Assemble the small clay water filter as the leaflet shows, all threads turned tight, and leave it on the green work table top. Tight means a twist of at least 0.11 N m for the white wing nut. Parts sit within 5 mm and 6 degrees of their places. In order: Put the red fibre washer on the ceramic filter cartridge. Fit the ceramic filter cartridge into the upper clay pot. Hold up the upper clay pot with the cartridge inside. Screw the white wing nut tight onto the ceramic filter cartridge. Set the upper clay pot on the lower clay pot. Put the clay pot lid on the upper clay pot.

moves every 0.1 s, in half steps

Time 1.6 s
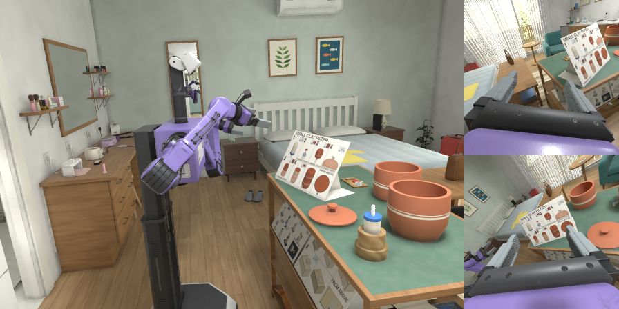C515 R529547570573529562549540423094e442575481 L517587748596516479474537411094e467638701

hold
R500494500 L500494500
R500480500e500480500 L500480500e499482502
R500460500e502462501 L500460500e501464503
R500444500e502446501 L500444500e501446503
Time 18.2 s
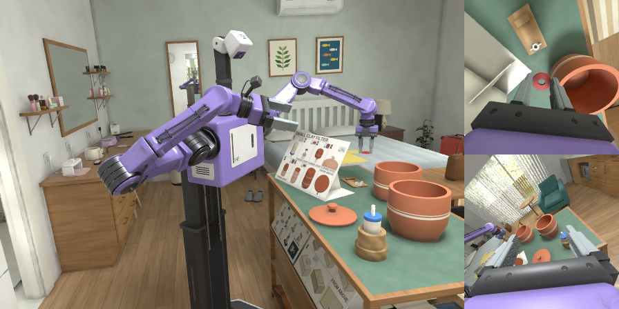C515 R545535480595529512500540408094e424563451 L659602622501600500585500448036e583517642

L488408379499554502500
L485420377499554502500
L482434378499556502500
L478446377500556500500
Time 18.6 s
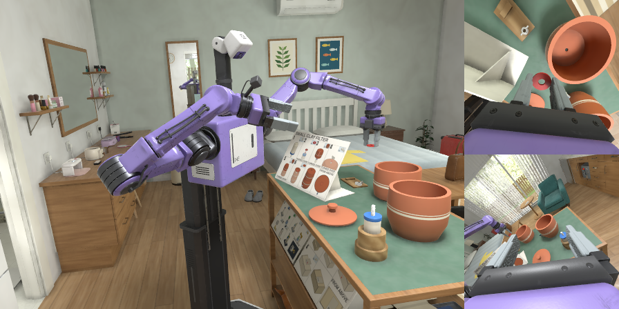C515 R545535480595529512500540408094e424563451 L657590604500600501568500426036e582513636

L477456376500556500500
L475466375498554499500
L470476375497554501500
L469484377497554501500
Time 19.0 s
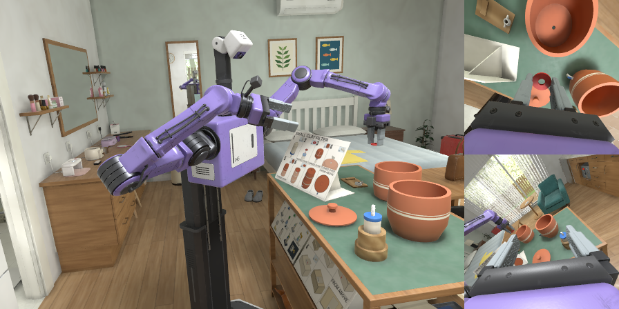C515 R545535480595529512500540408094e424563451 L653585585500600500544500410036e583511628

L466492380499556502500
L463498381500556500500
L461504382500556500500
L457508385500556500500
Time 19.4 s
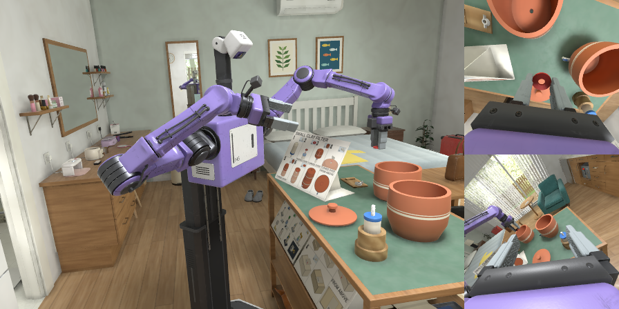C515 R545535480595529512500540408094e424563451 L648585568500600501517501401036e584511620

L456510386498554499500
L453512389497554501500
L453514394497554501500
L453512400499554502500
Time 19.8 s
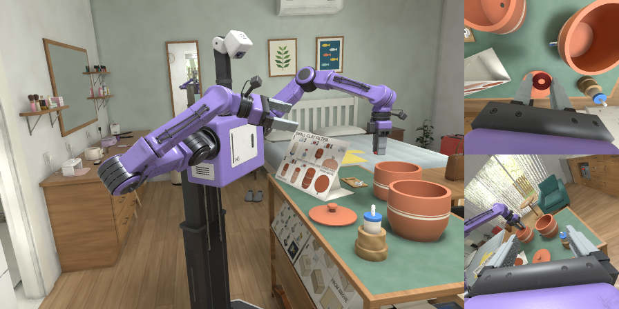C515 R545535480595529512500540408094e424563451 L641587551500600500489500401036e586513612

L454512407500552500500
L452510415500548500500
L451508419498548499500
L448504420498550499500
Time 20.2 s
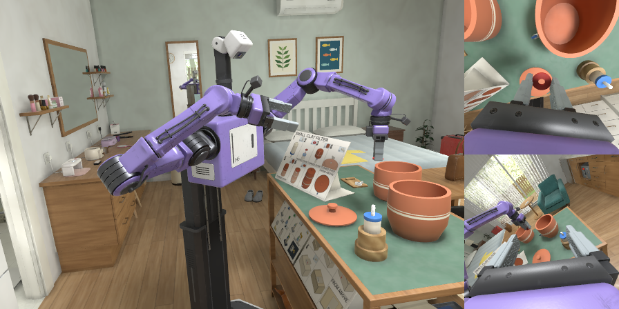C515 R545535480595529512500540408094e424563451 L634588538500600501464501407036e586514605

L447500422498552499500
L446496425500554500500
L449494433500550500500
L455494445500542500500
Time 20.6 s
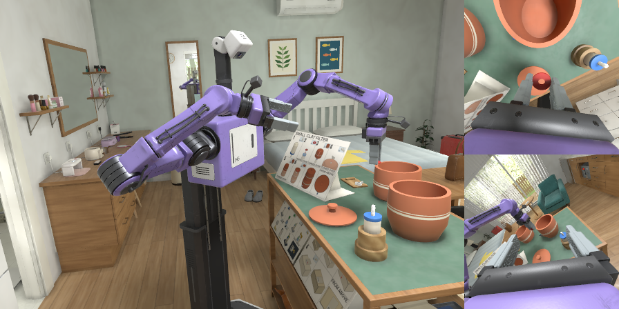C515 R545535480595529512500540408094e424563451 L627588527500600500441501419036e586515599

L469496462499528502500
hold
hold
hold
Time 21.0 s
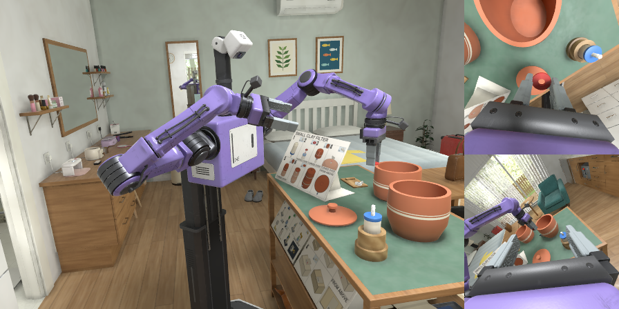C515 R545535480595529512500540408094e424563451 L624587524500600500434500425036e585516597

hold
hold
B500500499
B500500490
B500500473
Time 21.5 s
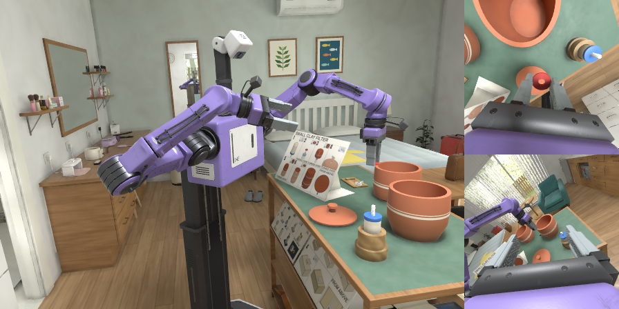C515 R544535479595529512499540408094e423563452 L623587523500600500433500426036e586516596

R498500499 L498500499 B500500453
L495498496501502498500 B500500439
R494500495 B500500433
R495500498 L495498496 B500500435
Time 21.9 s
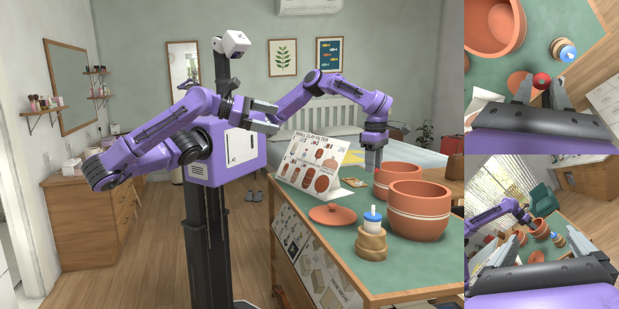C515 R529535471596529497486540409094e406563462 L614587502500600500423500437036e588516581

B500500445
B500500462
L505500504 B500500482
R505500502
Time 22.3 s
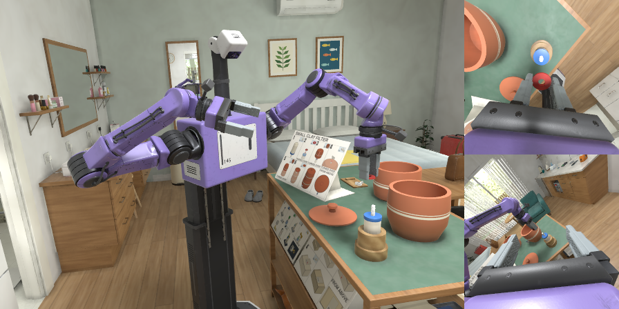C515 R516535466595529486475540412094e393563472 L604587487501600500416501446036e588516568

R505500502 L505502504
hold
hold
hold
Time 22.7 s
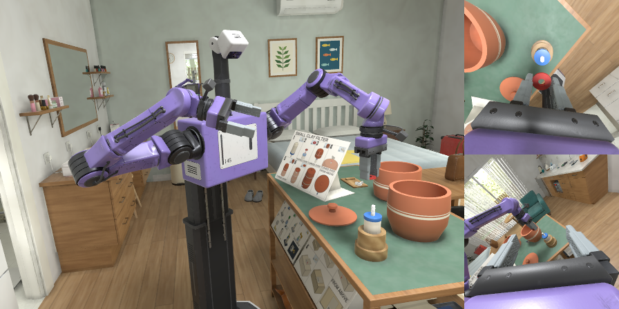C515 R517535467595529487475540412094e393563472 L605587488500600500416500446036e588516569

L500498500
hold
hold
hold
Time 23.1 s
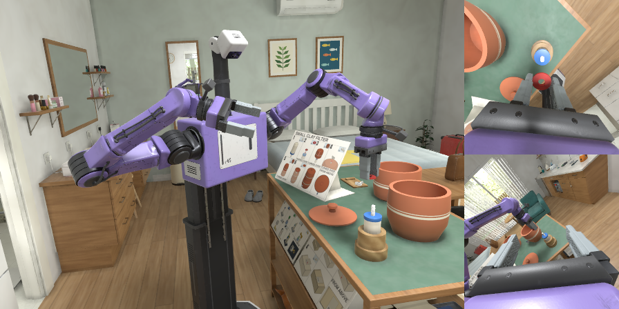C515 R517535467595529487475540412094e393563472 L605587488500600500416500446036e588516569

hold
hold
L500518500
L500536500
L500558500
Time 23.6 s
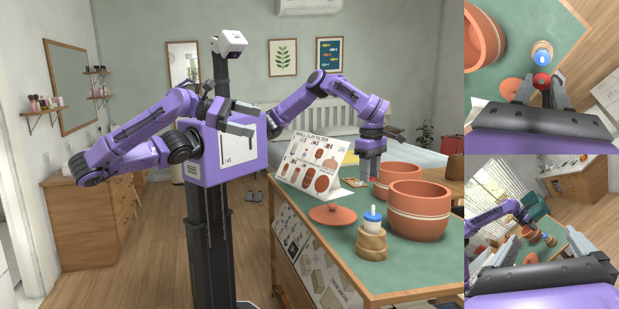C515 R517535467595529487475540412094e393563472 L605590488500600500416500446036e588516568

L498570499
L498572499
L498564499
L500546500
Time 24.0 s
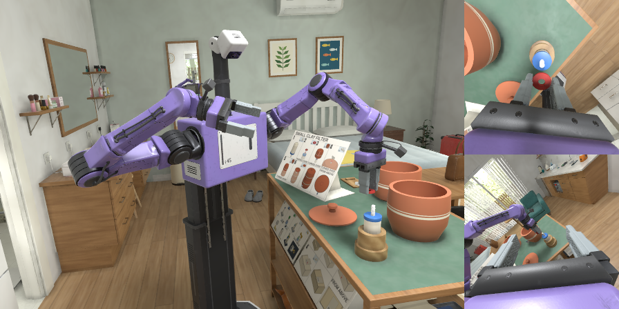C515 R517535467595529487475540412094e393563472 L605600488500600500416500446036e590519567

hold
hold
hold
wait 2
L507506490
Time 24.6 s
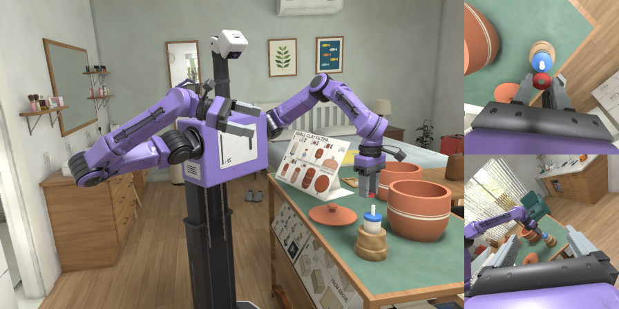C515 R517535467595529487475540412094e393563472 L605602488500600500416500446036e590520566

L514514482501500503500
L519524478
L518530480
L513532486
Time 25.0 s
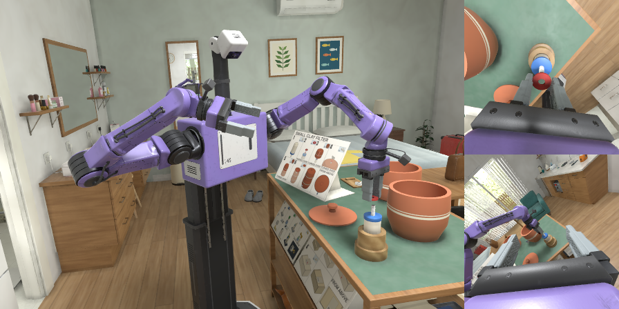C515 R517535467595529487475540412094e393563472 L607605485499600501416500446036e591524563

L505532494
L501528498
L500528500
L500530500
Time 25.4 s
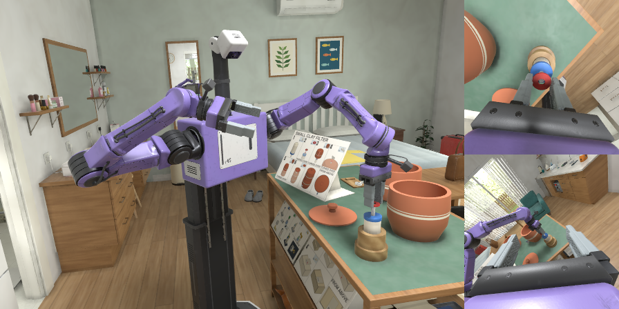C515 R517535467595529487475540412094e393563472 L608609485499600501416500446036e591526561

L500532500
L500534500
L499534502
L499526502
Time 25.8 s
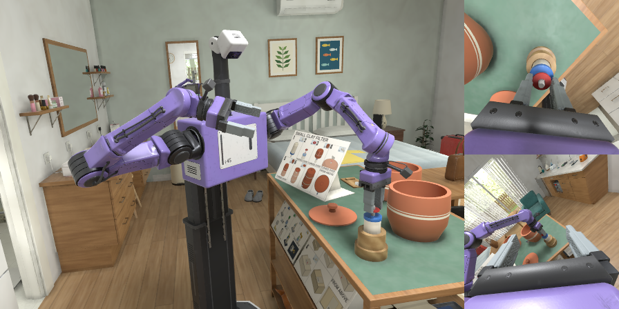C515 R517535467595529487475540412094e393563472 L608614484499600501416500446036e592528560

hold
hold
hold
hold
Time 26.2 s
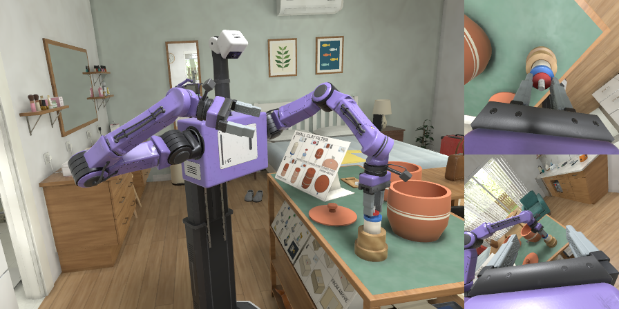C515 R517535467595529487475540412094e393563472 L608616485499600501416500446036e592529560

L500500500500500500536
hold
hold
hold
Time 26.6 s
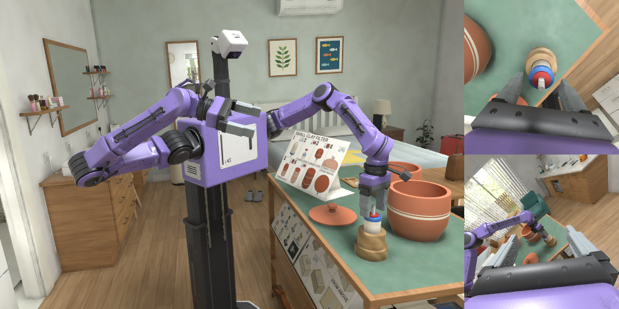C515 R517535467595529487475540412094e393563472 L608616484499600501416500446072e592529560

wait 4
L500502500498500499500
L501506498492500494500
L503514499482500487500
L503518497471500481500
L503522497464500477500
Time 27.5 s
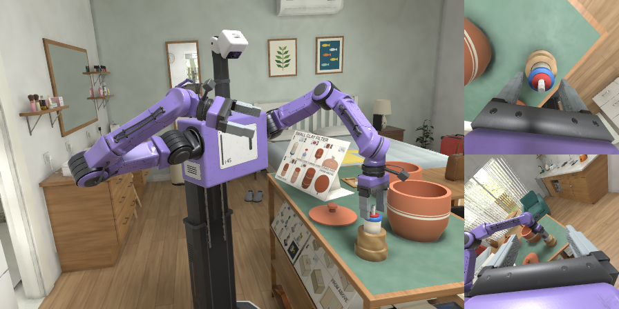C515 R517535467595529487475540412094e393563472 L608618484504600494416500446072e592527562

L503524497460500476500
L502524496460500476500
L502522496462500477500
L500518496466502478500
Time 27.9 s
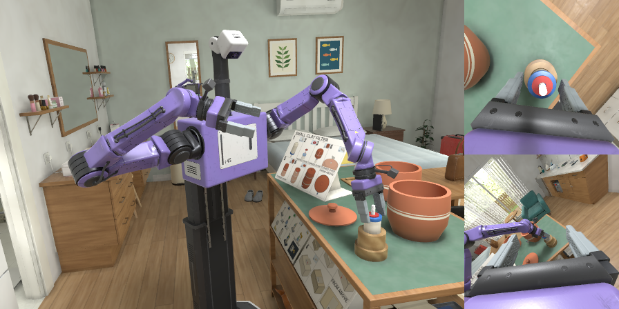C515 R517535467595529487475540412094e393563472 L609621484516595475416500446072e590521565

L501512498476502485500
hold
hold
hold
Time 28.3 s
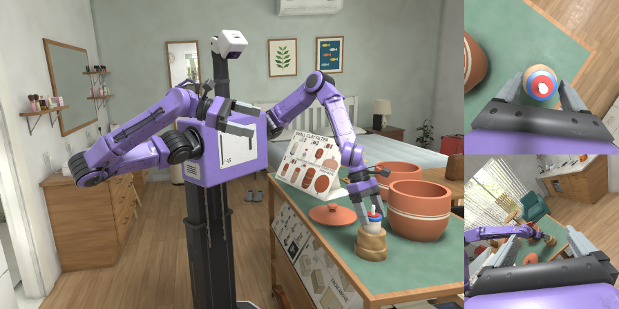C515 R517535467595529487475540412094e393563472 L609623483522591465415500447072e586517564

L500500500
hold
R499500497497500501484 L498500499500500500460
R503504484488504503500 L500500500500500500460
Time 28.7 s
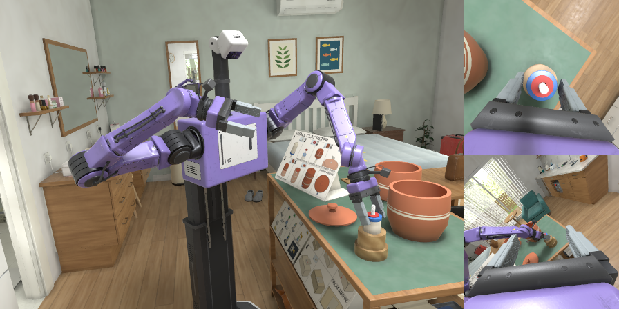C515 R517535467595529487475540412079e393563472 L609623483522591465415500447054e586517564

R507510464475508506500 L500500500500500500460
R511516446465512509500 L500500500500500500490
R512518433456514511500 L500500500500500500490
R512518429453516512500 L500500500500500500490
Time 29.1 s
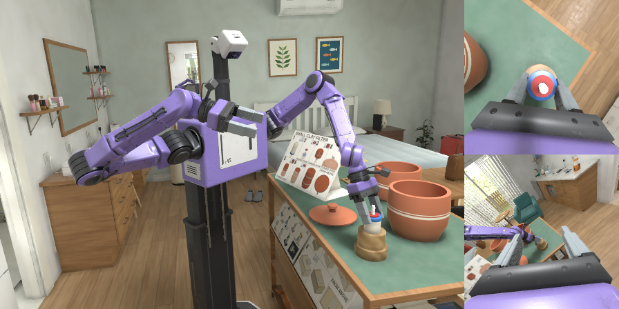C515 R519537460593530478470526408078e394562471 L609623483522591465415500447052e586517564

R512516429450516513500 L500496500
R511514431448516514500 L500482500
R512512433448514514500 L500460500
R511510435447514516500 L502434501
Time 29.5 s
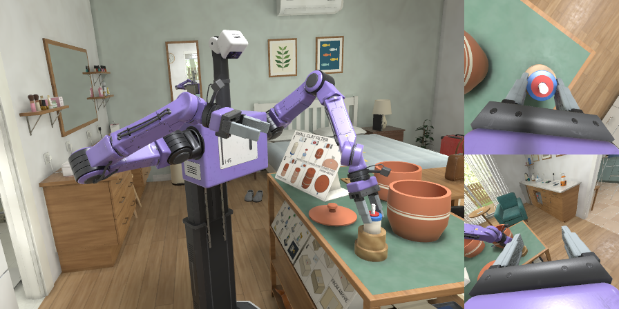C515 R521540450589529463462499407078e396560469 L609621483522591465415500447053e586516565

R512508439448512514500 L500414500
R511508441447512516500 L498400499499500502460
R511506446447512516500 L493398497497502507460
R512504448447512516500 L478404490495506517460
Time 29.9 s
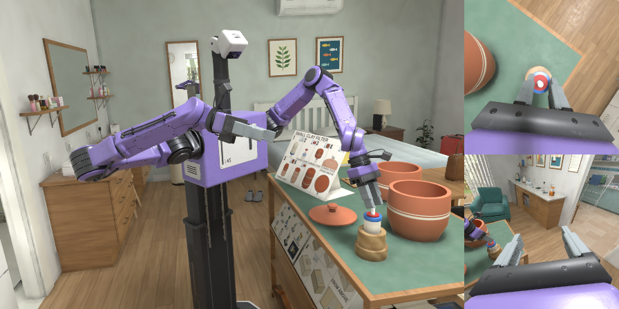C515 R522541441584524451458472414078e398558467 L609608483522591464415499447015e586512572

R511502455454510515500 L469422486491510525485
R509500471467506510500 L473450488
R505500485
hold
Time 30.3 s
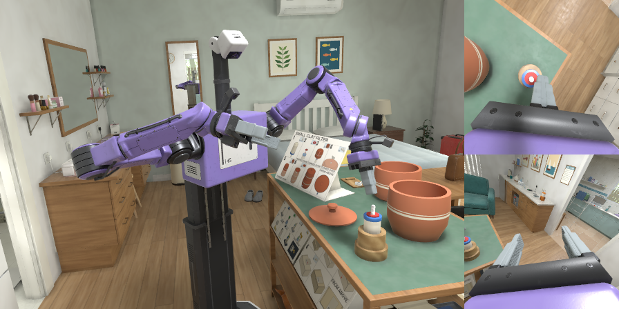C515 R524541435581518444457453423078e399556466 L605598481511591460414489450000e591513579

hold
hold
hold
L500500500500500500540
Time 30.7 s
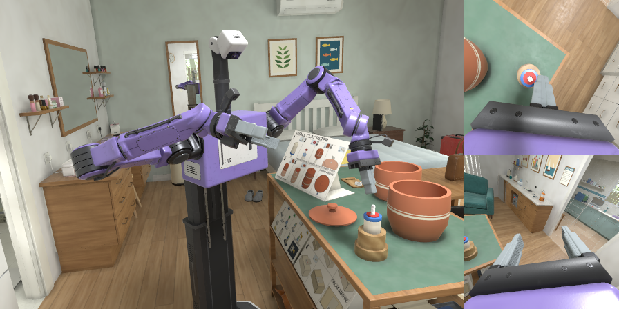C515 R524541435581518443457452424078e399556466 L605598481510591460414488451000e591513579

L502500501500500500540
L500500500500500500540
L500500500500500500540
L500500500500500500532
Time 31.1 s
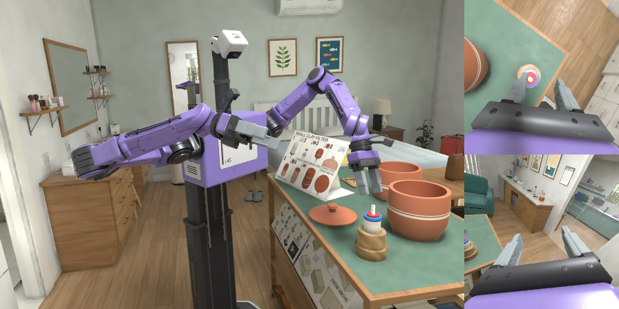C515 R524541435581518443457452424078e399556466 L605598481510591460414488451069e591513579

hold
hold
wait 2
L503508503501498498500
L508522506503496493500
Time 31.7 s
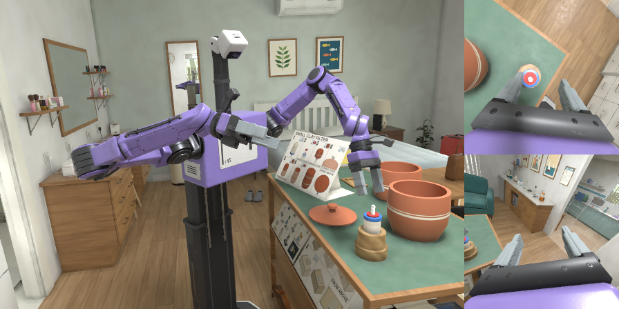C515 R524541435581518443457452424078e399556466 L605599481511591460414488450072e591513579

L516540509505494489500
L519552511505494485500
L520560509505494485500
L518560508504494486500
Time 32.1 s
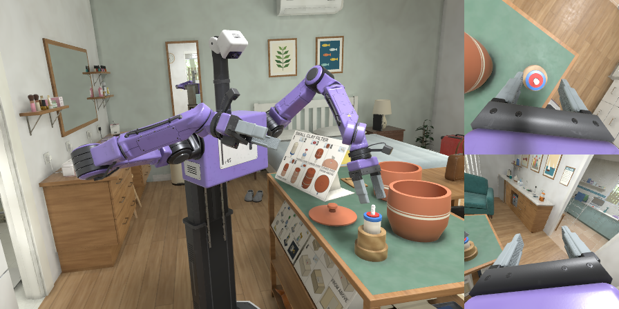C515 R524541435580518443457452424078e399556466 L608606482518591463415496447072e588512575

L513560506502496490500
L508558506503498493500
L505556504502498496500
L501554503
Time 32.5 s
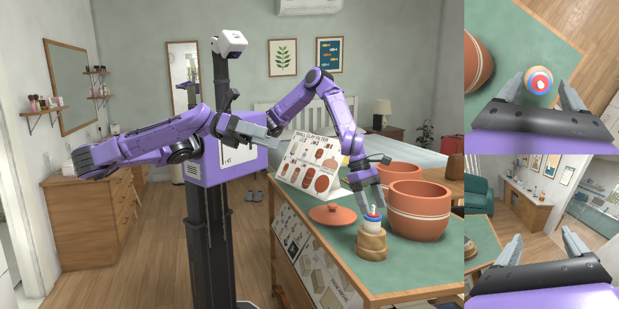C515 R524541435580518443457452424078e399556466 L609615483522591465416500446072e586513569

L501552503
L500550500
L500540500
hold
